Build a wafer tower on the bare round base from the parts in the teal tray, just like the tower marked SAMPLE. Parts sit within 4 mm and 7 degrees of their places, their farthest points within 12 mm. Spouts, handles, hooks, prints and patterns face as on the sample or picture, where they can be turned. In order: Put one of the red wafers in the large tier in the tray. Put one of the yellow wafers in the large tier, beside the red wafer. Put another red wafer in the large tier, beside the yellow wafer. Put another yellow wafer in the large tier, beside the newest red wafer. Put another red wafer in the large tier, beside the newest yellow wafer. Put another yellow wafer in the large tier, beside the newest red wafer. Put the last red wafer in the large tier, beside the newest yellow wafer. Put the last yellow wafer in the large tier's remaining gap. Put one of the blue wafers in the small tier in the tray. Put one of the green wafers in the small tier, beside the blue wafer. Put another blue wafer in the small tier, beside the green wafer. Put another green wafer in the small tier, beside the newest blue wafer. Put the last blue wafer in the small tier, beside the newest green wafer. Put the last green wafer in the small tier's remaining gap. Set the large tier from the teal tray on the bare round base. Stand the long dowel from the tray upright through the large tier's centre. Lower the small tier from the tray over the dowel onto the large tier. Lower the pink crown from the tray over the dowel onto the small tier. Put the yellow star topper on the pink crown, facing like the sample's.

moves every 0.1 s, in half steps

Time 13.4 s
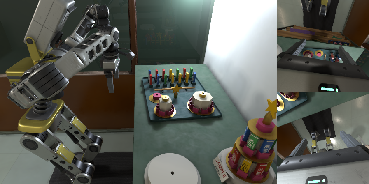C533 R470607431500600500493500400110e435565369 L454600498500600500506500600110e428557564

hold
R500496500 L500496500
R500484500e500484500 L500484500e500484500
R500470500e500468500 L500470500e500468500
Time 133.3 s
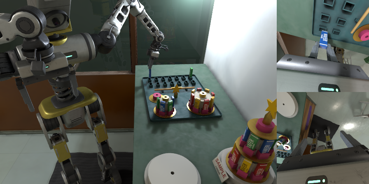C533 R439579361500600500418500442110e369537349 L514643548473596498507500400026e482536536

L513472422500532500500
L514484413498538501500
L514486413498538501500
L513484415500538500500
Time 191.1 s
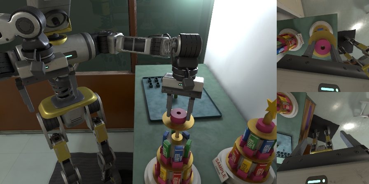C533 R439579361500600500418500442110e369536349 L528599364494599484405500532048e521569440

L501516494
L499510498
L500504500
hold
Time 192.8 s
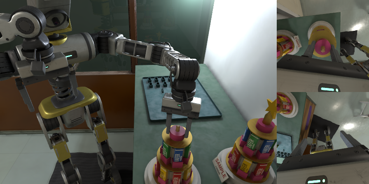C533 R439579361500600500418500442110e369536349 L529615363494598483405500532048e523578442

hold
hold
hold
L500490500
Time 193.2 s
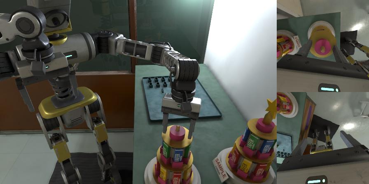C533 R439579361500600500418500442110e369536349 L529615363494598483405500532070e523578442

L500472500
L502450511500502500500
L504434531500504500500
L510448558500510500500
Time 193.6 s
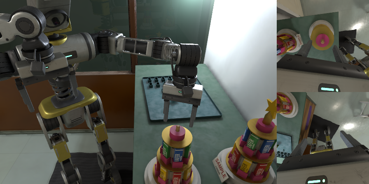C533 R439579361500600500418500442110e369536349 L529604368494598483406500535070e524574444

L516482585500518500500
L519508600500524500500
L518522603503526501500
L517530601503526501500
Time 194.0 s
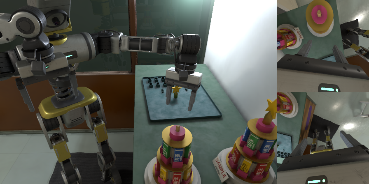C533 R439579361500600500418500442110e369536349 L533606390491598484414500551070e530576463

L516534600501526502500
L518534599501524502500
L519534600500524500500
L519534600500526500500
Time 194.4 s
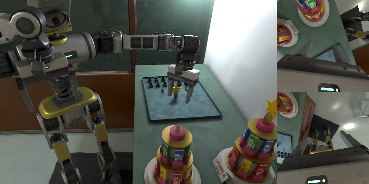C533 R439579361500600500418500442110e369536349 L537613412488598486425501566070e531579485

L518534599503526501500
L518534599503526501500
L518534599500524500500
L519534600500524500500
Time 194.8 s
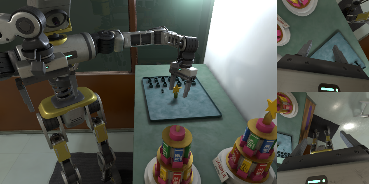C533 R439579361500600500418500442110e369536349 L541621434486598489439500579070e526578505

L519534600500526500500
L518534599500526500500
L518534599503526501500
L518532599503526501500
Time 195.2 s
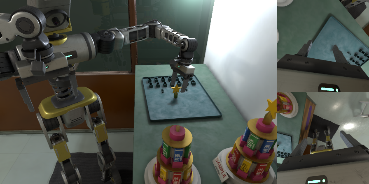C533 R439579361500600500418500442110e369536349 L545628456484598492456500590070e518572521

L519532600500526500500
L519534600500524500500e461478543
L519534600500524500500e466486535
L521532599502526499500
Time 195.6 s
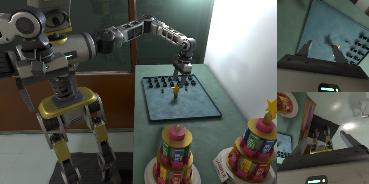C533 R439579361500600500418500442110e369537349 L550636479483598495474500597070e509567530

L518532599502526499500
L516532593500524500500
L514528582500520500500
L512526562502514499500
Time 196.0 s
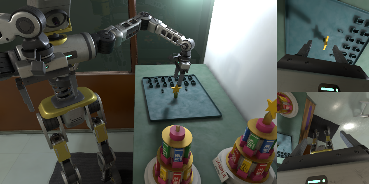C533 R439579361500600500418500442110e369536349 L553643498483598498490500599070e505564534

L507524536
L504518517
L502512506500500500500
L500508500
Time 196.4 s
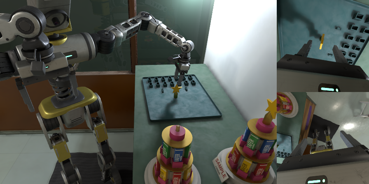C533 R439579361500600500418500442110e369536349 L554646502483598499492500600070e505564534

hold
hold
L499500498
hold
L500504500500500500466
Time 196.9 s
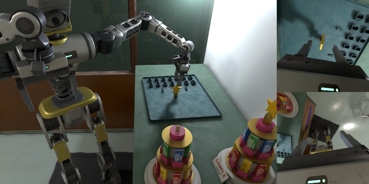C533 R439579361500600500418500442110e369536349 L554646501483599499492500600070e505564534

L499512498
L499524498
L499536498
L501544497
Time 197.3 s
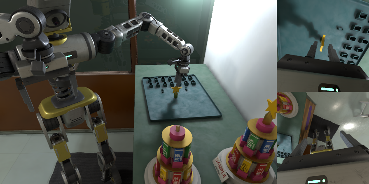C533 R439579361500600500418500442110e369536349 L553652501483598499492500600036e506565533

L501544497
L500536500
L499524503
L500514500
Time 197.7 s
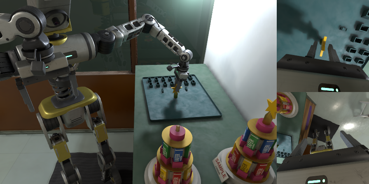C533 R439579361500600500418500442110e369536349 L553659501483598499491500600036e509567531

hold
hold
hold
L500500500500500500464
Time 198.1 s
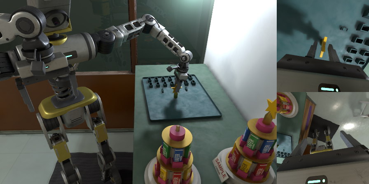C533 R439579361500600500418500442110e369536349 L553660501483598499491500600035e509567531

hold
hold
hold
L500490500
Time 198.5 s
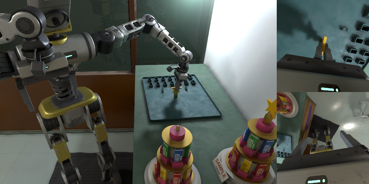C533 R439579361500600500418500442110e369536349 L553660501483598499492500600007e509567531

L500472500
L498452487500498500500
L493434461500494500500e486494512
L487432434500484500500e493502507
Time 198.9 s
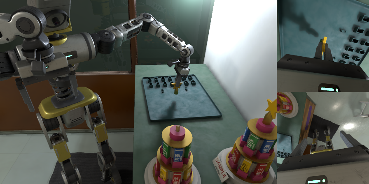C533 R439579361500600500418500442110e369537349 L552648495483599498488500599007e507566533

L484444415500474500500
L482452404500470500500
L481454400498468501500
L482454401498468501500
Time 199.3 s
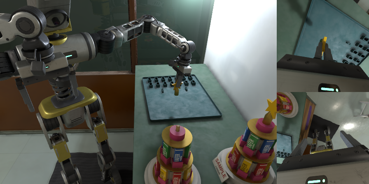C533 R439579361500600500418500442110e369536349 L548637474484599494465500594007e509567530

L482454401500468500500
L482454401500466500500
L482454401498466501500
L482454401498468501500
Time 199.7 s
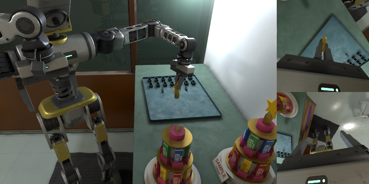C533 R439579361500600500418500442110e369536349 L545627452486599490443500582007e517572522

L482454401500468500500
L482454401500466500500
L483454403500466500500
L483454403498468501500
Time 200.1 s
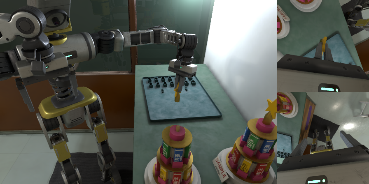C533 R439579361500600500418500442110e369536349 L541616430489599487425500566007e526577507

L483454403498468501500
L482454401500466500500
L480454402500466500500e519490406
L483454403500468500500e510484404
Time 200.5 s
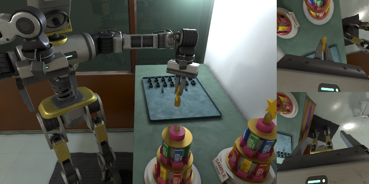C533 R439579361500600500418500442110e369537349 L537606408492599485411500545007e531578486

L483452403499468498500
L483454403499468498500
L482454404500468500500e487464405
L482454404500468500500e480452405
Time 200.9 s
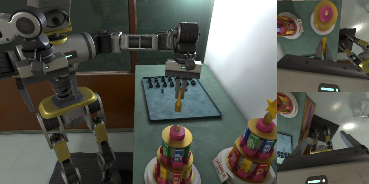C533 R439579361500600500418500442110e369536349 L533596387496599484402499522007e530572464

L483454403499468498500e471452406
L484458407497470499500
L485466416497474499500
L490482435499484498500
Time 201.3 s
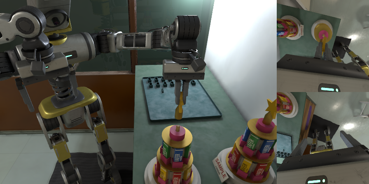C533 R439579361500600500418500442110e369536349 L529587367500599483400500501007e523563444

L494502458499494498500
L498512482
L499514496
L500510500
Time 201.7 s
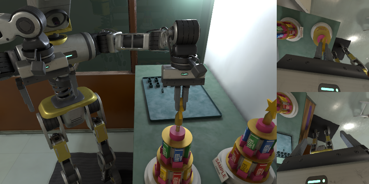C533 R439579361500600500418500442110e369536349 L529589363500598483400500499007e520563439

L500504500
hold
hold
L501506502
L501516502
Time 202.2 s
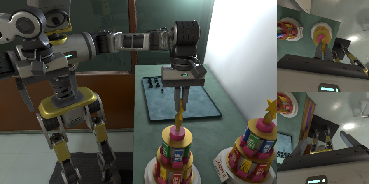C533 R439579361500600500418500442110e369536349 L529590363500598482400500500007e520563439

L501522502
L500524500
L499524498500498500500
L499528498
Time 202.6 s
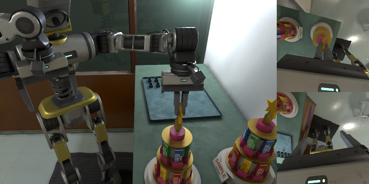C533 R439579361500600500418500442110e369536349 L529594363501598482400501499007e521566440

L502528499
L502522499
L500514500
hold
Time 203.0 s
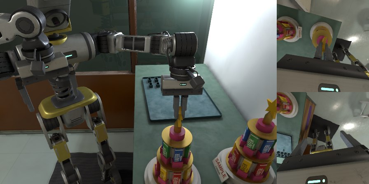C533 R439579361500600500418500442110e369536349 L529597363501598482400500499007e522567441

L502512499
hold
L502500499500500500500
hold
hold
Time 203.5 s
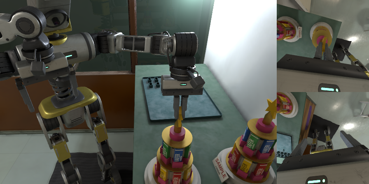C533 R439579361500600500418500442110e369536349 L529597363500598482400500499007e522567441

hold
L500502500500500500529
hold
hold
hold
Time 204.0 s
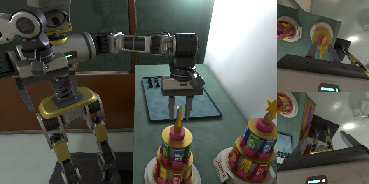C533 R439579361500600500418500442110e369536349 L529597363500598482400500499036e522567441

L500498500
L500490500
L500478500
L496454505
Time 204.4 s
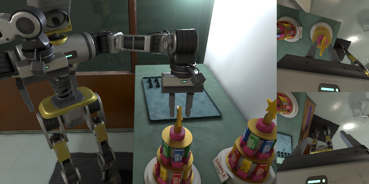C533 R439579361500600500418500442110e369536349 L529594363500598482400500499036e521566440

L491430516
L475440538e510466529
L460470563e527476562
L454492579e532486577
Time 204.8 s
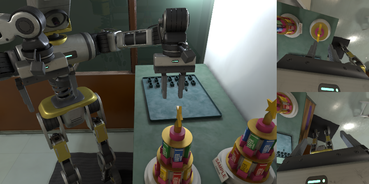C533 R439579361500600500418500442110e369536349 L522583374501598482400501499036e523559447

L449500582e528498575
L448502581
L450502577e516500559
L460500563e510490554
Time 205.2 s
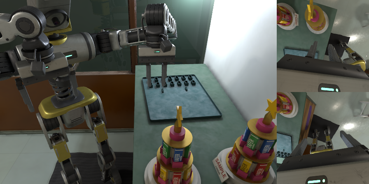C533 R439579361500600500418500442110e369536349 L512583391501598482400501499036e529559462

L472500545e505490540
L484502523
hold
hold
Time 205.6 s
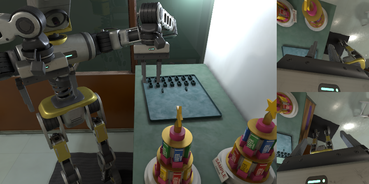C533 R439579361500600500418500442110e369536349 L509583395501598482400500499036e529558468

hold
hold
hold
hold
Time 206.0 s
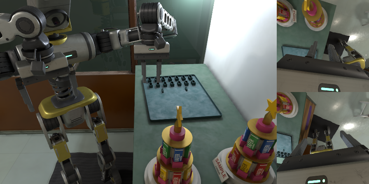C533 R439579361500600500418500442110e369536349 L509584395500598482400500499036e529558468

hold
hold
hold
hold
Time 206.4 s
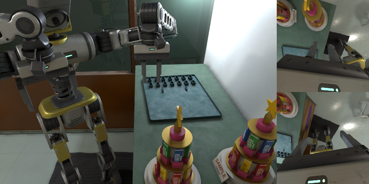C533 R439579361500600500418500442110e369536349 L509584395500598482400500499036e529558468

done
